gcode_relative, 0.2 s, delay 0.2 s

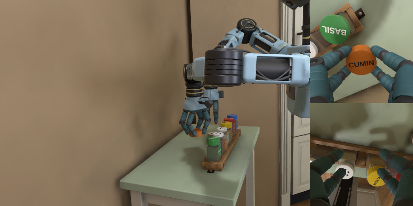R 415 -102 142, 0 1 -100, 9 -100 -1, 55, tips 19 -36 131, 19 36 131, -19 36 131, -19 -35 130. L 448 96 141, 1 0 -100, 62 78 1, 28, tips 19 22 130, 19 -23 131, -19 -23 131, -19 23 131. Base. Camera 242 1046 420, 35 -92 -17, -94 -34 -7

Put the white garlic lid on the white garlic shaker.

T1 G91 G1 X1.4 Y-15.2 Z-2.7 A-0.1 B0.2 C0.7 S55.4
T2 G91 G1 X-7.2 Y-9.2 Z-0.2 A0.1 B0.0 C5.0 S13.7
